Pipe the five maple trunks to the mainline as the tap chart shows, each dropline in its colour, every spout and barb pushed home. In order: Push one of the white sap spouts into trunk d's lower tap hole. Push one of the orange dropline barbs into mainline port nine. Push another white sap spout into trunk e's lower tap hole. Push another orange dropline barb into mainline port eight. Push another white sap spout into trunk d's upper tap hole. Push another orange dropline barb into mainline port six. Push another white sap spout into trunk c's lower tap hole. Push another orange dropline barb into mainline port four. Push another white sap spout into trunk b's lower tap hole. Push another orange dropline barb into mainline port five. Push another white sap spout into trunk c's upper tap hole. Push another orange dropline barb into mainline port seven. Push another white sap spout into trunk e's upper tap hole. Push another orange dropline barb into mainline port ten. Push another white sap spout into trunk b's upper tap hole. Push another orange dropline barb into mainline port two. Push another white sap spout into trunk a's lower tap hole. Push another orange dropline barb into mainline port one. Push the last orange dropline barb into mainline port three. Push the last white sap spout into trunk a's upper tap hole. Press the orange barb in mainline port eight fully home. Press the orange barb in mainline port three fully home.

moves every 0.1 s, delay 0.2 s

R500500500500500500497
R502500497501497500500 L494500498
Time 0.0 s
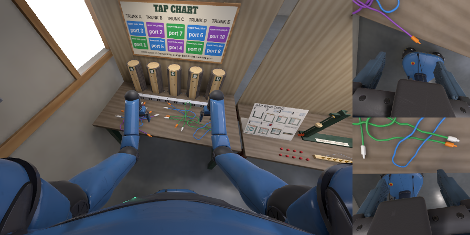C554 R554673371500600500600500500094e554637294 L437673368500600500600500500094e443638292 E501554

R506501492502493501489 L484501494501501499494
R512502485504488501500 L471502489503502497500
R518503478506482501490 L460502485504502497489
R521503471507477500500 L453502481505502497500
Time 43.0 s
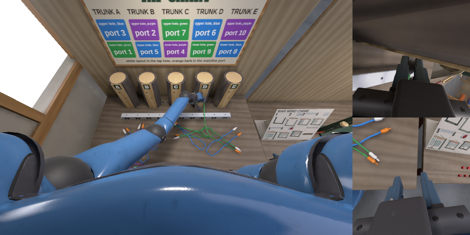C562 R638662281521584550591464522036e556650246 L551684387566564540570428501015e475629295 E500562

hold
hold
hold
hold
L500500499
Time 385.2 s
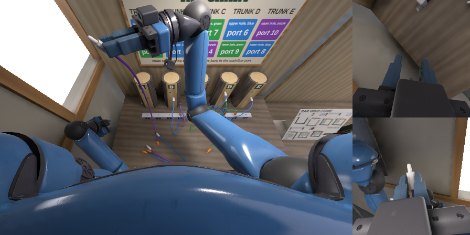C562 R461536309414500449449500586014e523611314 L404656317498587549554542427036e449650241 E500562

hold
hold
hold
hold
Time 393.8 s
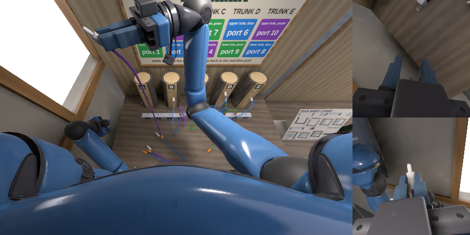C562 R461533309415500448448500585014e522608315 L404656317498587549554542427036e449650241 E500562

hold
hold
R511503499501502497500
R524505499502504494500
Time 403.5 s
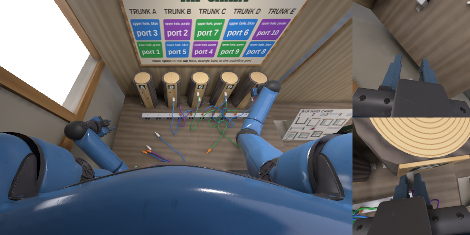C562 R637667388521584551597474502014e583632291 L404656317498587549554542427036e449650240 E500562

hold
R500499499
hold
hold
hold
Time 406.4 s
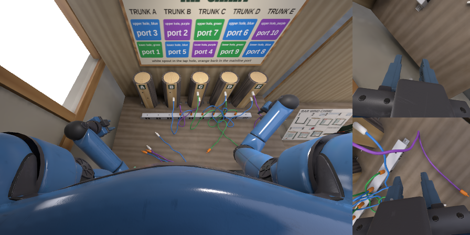C562 R640668345519595525570504429036e580642275 L404656317498587549554542427036e449650241 E500562

R505511481496527506500
R504511480495527505500
R504510480495526504500
R505510480495526503500
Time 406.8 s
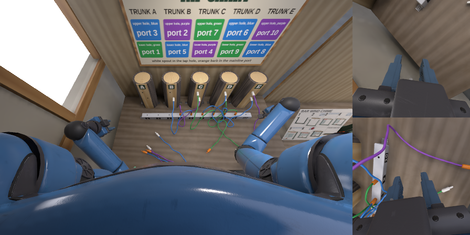C562 R643674336516598511535505407036e581641274 L404656317498587549554542427036e449650241 E500562

R504510480495527502500
R504510480495527501500
R504509480495527501500
R503509480495527500500
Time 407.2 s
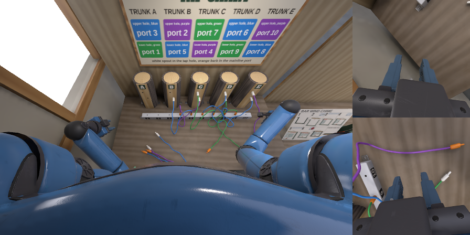C562 R645678328514599497495498400036e583641274 L404656317498587549554542427036e449650241 E500562

R503509480494527499500
R503509480494526499500
R503508480494526497500
R503508480493527496500
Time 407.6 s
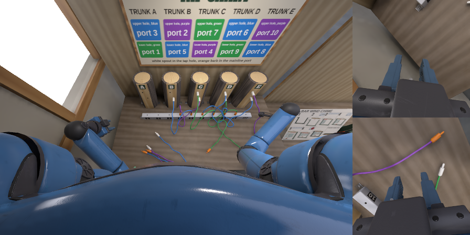C562 R647683319510598484455490411036e584641274 L404656317498587549554542427036e449650241 E500562

R502508480493526496500
R502507480494526495500
R502508480494526494500
R502508480493525493500
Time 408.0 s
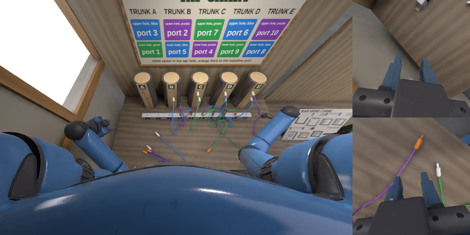C562 R648686310507595471423486437036e585640274 L404656317498587549554542427036e449650241 E500562

R503508480493524492500
R502510479492525492500
R502516479492523493500
R503525481493518494500
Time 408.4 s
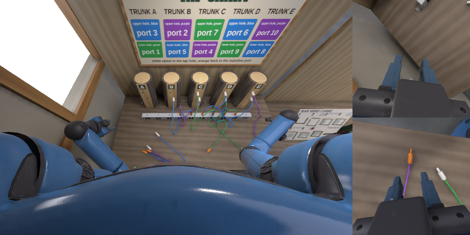C562 R649690301504591460404492473036e586640273 L404656317498587549554542427036e449650241 E500562

R503528484495512495500
R503523489498507497500
R502514494499503498500
R500506498500501499500
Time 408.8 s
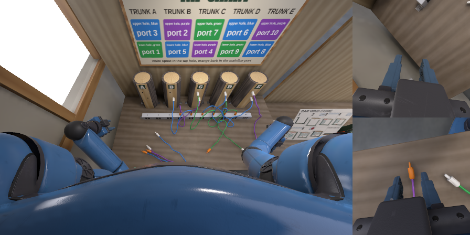C562 R650701293500587451400498498036e588639273 L404656317498587549554542427036e449650241 E500562

hold
hold
hold
hold
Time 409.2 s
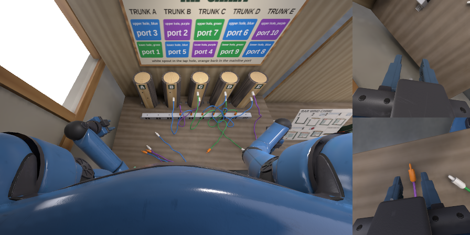C562 R651703292500587450400500500036e589639273 L404656317498587549554542427036e449650241 E500562

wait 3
R500508499500499500500
R500516498500498500500
R501520497500497499500
R501521497500497499500
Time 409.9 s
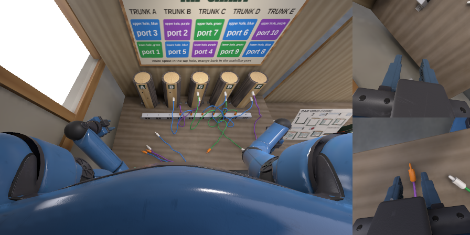C562 R651705292500587450400500499036e589639273 L404656317498587549554542427036e449650241 E500562

R500520498
R500517499
R500513500
R500509500
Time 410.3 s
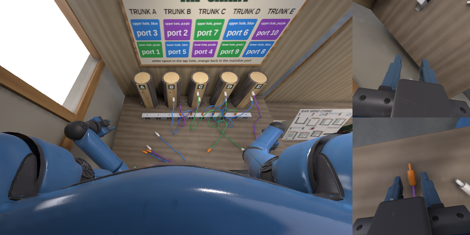C562 R651714291502587450400500496036e589639273 L404656317498587549554542427036e449650241 E500562

R500505500
hold
hold
R500499500500500500464
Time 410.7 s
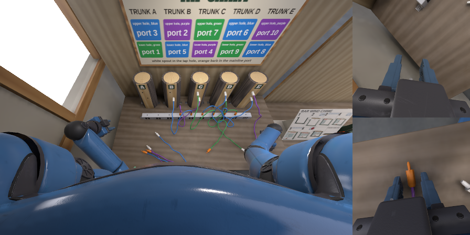C562 R651718291503587450400500495036e591638274 L404656317498587549554542427036e449650241 E500562

hold
hold
hold
hold
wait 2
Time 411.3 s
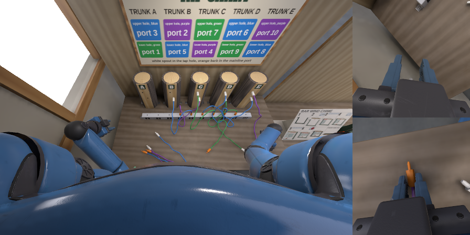C562 R651718291503587450400500495015e591638274 L404656317498587549554542427036e449650241 E500562

hold
R500490500
R500478500501500500500
R500469500503500500500
R500464502507500499500
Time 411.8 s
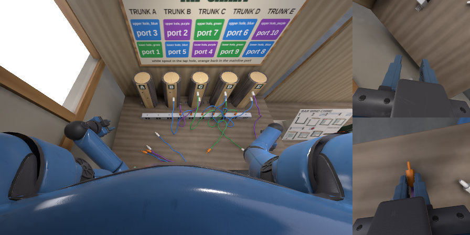C562 R651715291503587451400500495014e590638274 L404656317498587549554542427036e449650241 E500562

R499464513516501498500
R498468524523502497500
R497478533527503497500
R497488538529503497500
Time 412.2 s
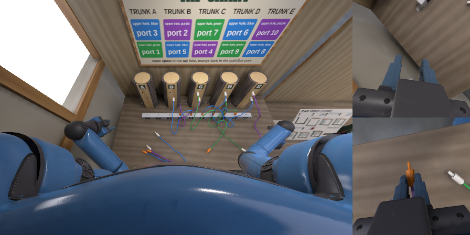C562 R651700295504594467400503496014e584642268 L404656317498587549554542427036e449650241 E500562

R497493540530503497500
R497493542530503497500
R496492542531503498500
R496491541531503498500
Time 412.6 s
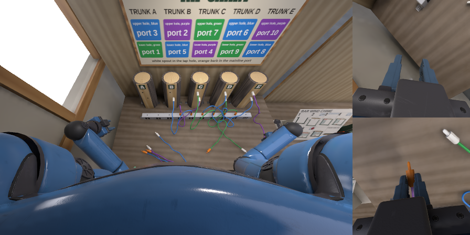C562 R649695311508599509400508503014e579645262 L404656317498587549554542427036e449650241 E500562

R497491541531503498500
R496491541531502499500
R496491541531502499500
R497493541530502499500
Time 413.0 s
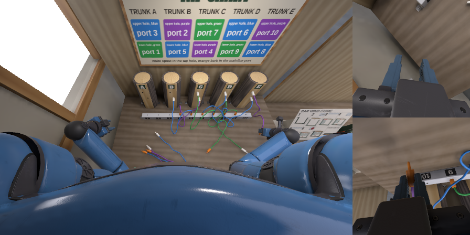C562 R647691329511585551401506510014e574648258 L404656317498587549554542427036e449650241 E500562

R499502537526501499500
R501510531521501500500
R502513522514502500500
R502513513508502500500
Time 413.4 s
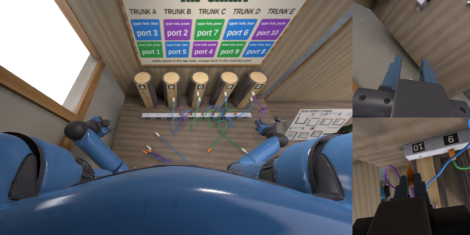C562 R645690344512561578401502513014e571648256 L404656317498587549554542427036e449650241 E500562

R502508507
hold
hold
R499500499
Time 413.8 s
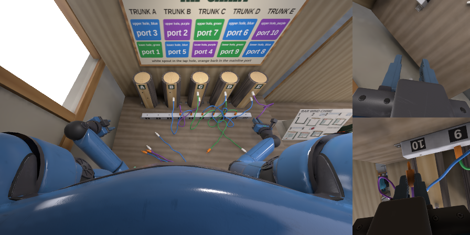C562 R646695351513550586401500515014e573648258 L404656317498587549554542427036e449650241 E500562

hold
hold
hold
hold
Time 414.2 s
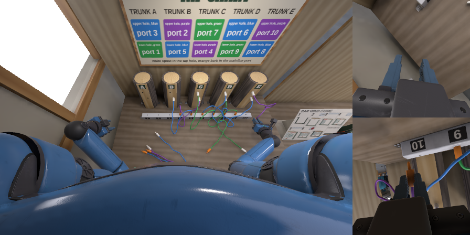C562 R646695351513550586401500515014e573648258 L404656317498587549554542427036e449650241 E500562

hold
hold
hold
hold
hold
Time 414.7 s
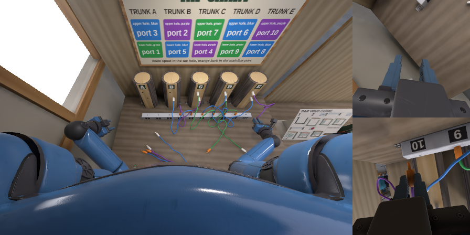C562 R646695351513550586401499515014e573648258 L404656317498587549554542427036e449650241 E500562

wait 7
R500500501
R498500508
R496500517
R494501525501499499500
R493502530
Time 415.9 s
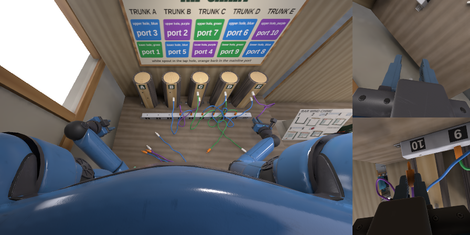C562 R645695353513550586401499515014e573647259 L404656317498587549554542427036e449650241 E500562

R493502530
R494503527
R496505518
R498508508
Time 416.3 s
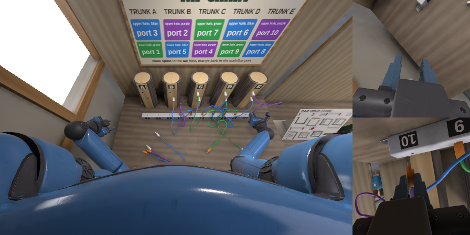C562 R642696365513549586401500514014e576646264 L404656317498587549554542427036e449650241 E500562

R499510502
R500509500
R500508500
R500508500
